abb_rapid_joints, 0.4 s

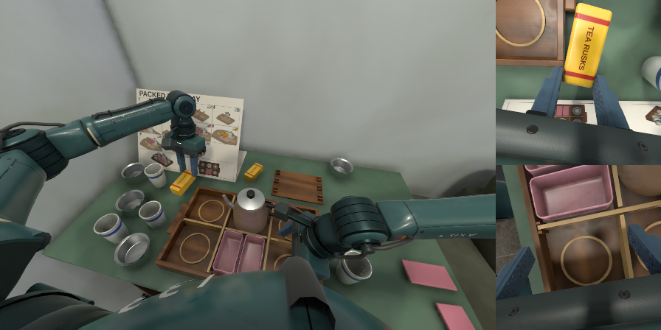R joints 87 36 -107 134 -110 54 10, 276 -20 88, -1 41 -91, 100 2 0, 109. L joints 74 51 -76 89 85 -102 27, 463 302 111, -20 4 -98, 18 98 0, 36. Torso joints 369. Base. Camera 109 19 521, 71 17 -69, 24 -97 0
T_ROB_R: MoveAbsJ [87.1,36.2,-107.4,134.3,-109.6,54.2,10.4], vmax, fine, tool0;
T_ROB_R: g_MoveTo 108.6;
T_ROB_L: MoveAbsJ [74.3,51.2,-76.3,89.3,85.5,-101.6,27.2], vmax, fine, tool0;
T_ROB_L: g_MoveTo 35.5;
Set_torso [368.8];
Set_base [0.0,0.0,0.0];

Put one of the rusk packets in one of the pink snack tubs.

T_ROB_R: MoveAbsJ [92.1,55.3,-113.9,135.5,-101.6,57.2,-12.6], vmax, fine, tool0;
T_ROB_L: MoveAbsJ [73.5,52.1,-74.0,114.0,87.0,-100.0,55.3], vmax, fine, tool0;
T_ROB_L: g_MoveTo 32.6;
Set_torso [372.0];
Set_base [0.1,0.0,0.0];
